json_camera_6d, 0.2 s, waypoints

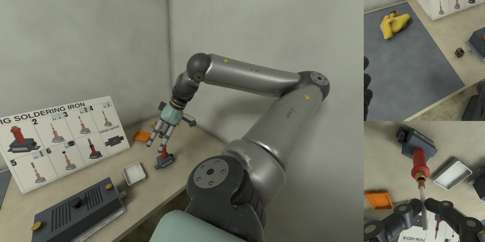R -80 55 549, -42 75 51, -22 46 -86, 1, tips 0 -11 144, 23 87 141, 0 7 146, -23 87 141. L -575 269 21, -14 19 97, 99 -5 15, 126, tips 0 76 145, 23 -74 147, 0 -74 147, -23 -74 147. Base. Head -67 31. Camera 510, 0 -86 -52
{"right": {"position": [-0.080, 0.055, 0.549], "rotation": [0.883, 0.469, 0.031, -0.215, 0.462, -0.861], "gripper": 0.001, "thumb": [0.000, -0.011, 0.144], "index": [0.023, 0.087, 0.141], "middle": [0.000, 0.007, 0.146], "ring": [-0.023, 0.087, 0.141]}, "left": {"position": [-0.575, 0.269, 0.021], "rotation": [-0.074, -0.981, 0.182, 0.987, -0.046, 0.154], "gripper": 0.126, "thumb": [0.000, 0.076, 0.145], "index": [0.023, -0.074, 0.147], "middle": [0.000, -0.074, 0.147], "ring": [-0.023, -0.074, 0.147]}, "base": [0.000, 0.000, 0.000], "head": [-1.163, 0.542]}

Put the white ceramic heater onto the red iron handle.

{"right": {"position": [-0.080, 0.061, 0.553], "rotation": [0.883, 0.469, 0.032, -0.216, 0.465, -0.859], "gripper": 0.000, "thumb": [0.000, -0.004, 0.142], "index": [0.023, 0.087, 0.141], "middle": [0.000, -0.005, 0.141], "ring": [-0.023, 0.087, 0.141]}, "left": {"position": [-0.575, 0.269, 0.021], "rotation": [-0.073, -0.981, 0.181, 0.987, -0.045, 0.154], "gripper": 0.126, "thumb": [0.000, 0.076, 0.145], "index": [0.023, -0.074, 0.147], "middle": [0.000, -0.074, 0.147], "ring": [-0.023, -0.074, 0.147]}, "base": [0.000, 0.000, 0.000], "head": [-1.154, 0.543]}
